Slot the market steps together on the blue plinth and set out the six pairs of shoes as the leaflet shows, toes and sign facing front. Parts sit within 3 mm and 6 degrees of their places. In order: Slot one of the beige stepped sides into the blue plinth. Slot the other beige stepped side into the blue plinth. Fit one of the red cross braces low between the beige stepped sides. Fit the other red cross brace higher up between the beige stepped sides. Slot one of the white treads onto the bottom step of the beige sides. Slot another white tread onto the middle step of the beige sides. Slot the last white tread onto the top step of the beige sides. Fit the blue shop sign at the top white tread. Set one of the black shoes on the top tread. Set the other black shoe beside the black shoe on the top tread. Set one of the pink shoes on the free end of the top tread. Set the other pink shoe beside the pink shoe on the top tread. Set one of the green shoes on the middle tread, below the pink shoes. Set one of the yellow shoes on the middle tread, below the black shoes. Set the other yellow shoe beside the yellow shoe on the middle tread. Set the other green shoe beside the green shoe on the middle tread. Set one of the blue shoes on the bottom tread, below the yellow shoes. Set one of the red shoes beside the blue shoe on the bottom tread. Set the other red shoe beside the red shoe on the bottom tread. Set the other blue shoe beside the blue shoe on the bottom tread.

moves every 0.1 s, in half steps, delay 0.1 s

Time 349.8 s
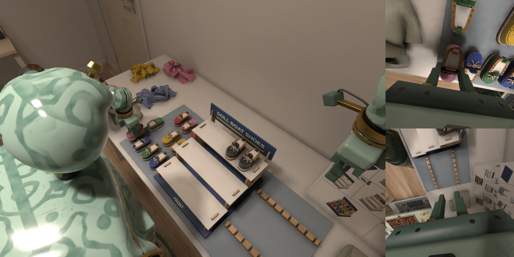C549 R573601303500600500575500566023e549564237 L428685403500600501566501425039e360608403

L595428476e591480549
L603436474e612468548
L605438474
L603438474
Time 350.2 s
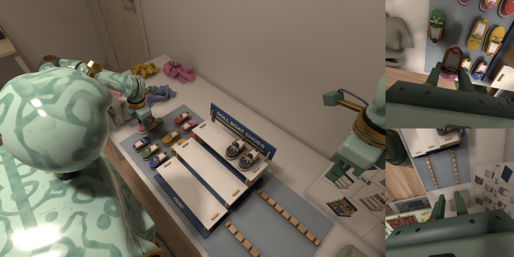C549 R573601303500600500575500566023e549564237 L447670398499600501566501425039e378604412

L604438472
L602438472
L603438474
L605440474
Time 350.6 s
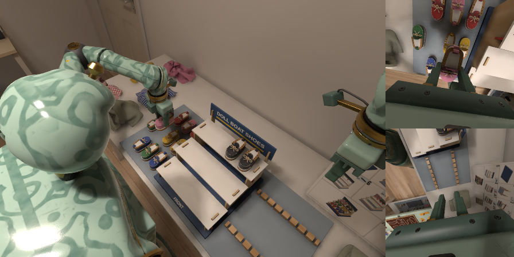C549 R573601303500600500575500566023e549564238 L470657393499600501566501425039e402595416

L604440472
L602440472
L603438474
L601442475
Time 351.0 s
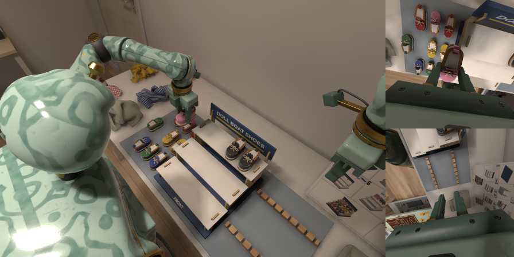C549 R573601303500600500575500566023e549564238 L492644387499600500566501425039e425586411

L593452477500500498500
L562492484
L532532495
L509556502
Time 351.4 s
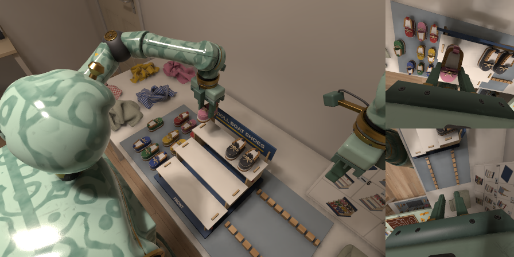C549 R573601303500600500575500566023e549564238 L511636382499600500566501425039e442581402

L500562502
L500564500
L500562500500500500500
L498552500
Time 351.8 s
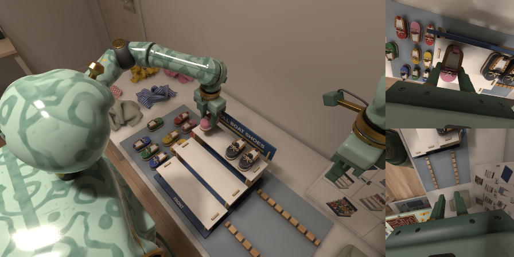C549 R573601303500600500575500566023e549564238 L512649382499600500566500425039e444589404

L498540500
L498522500
hold
hold
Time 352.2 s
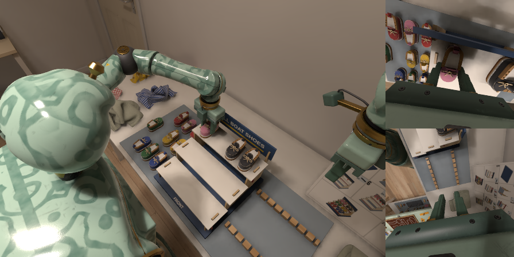C549 R573601303500600500575500566023e549564238 L512658382499600500566500425039e444594405

hold
hold
L500500500500500500518
hold
hold
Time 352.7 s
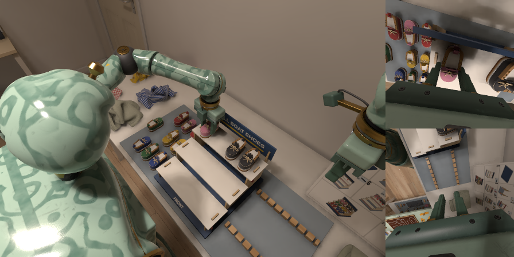C549 R573601303500600500575500566023e549564238 L512658383499600500566500425056e444594405

hold
L498498498
hold
hold
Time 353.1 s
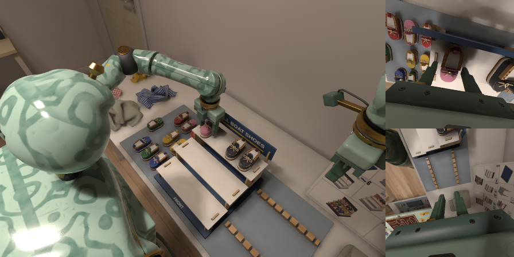C549 R573601303500600500575500566023e549564238 L512658382499600500566500425057e444594405

hold
L500478500
L498456502500500500494
L492440512
L482440529500498500500
